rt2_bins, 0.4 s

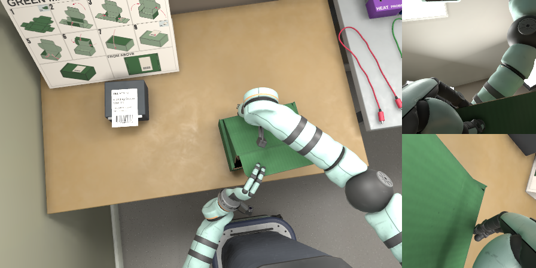R 560 15 929, -6 -61 -79, 48 68 -55, 81, tips 13 -10 103, 14 93 102, 3 89 106. L 410 52 990, 74 -63 23, 26 -4 -96, 0, tips 17 -36 103, 18 -48 105, 3 -43 105. Base. Camera 358 208 1810, 20 -3 -98, -14 -99 0

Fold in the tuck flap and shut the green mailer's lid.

0 128 128 128 126 127 132 19 128 128 128 129 126 129 128 128 128 138 128 114 170 108 159 255 126 130 129 128 130 127 128 129 127 128 128 128
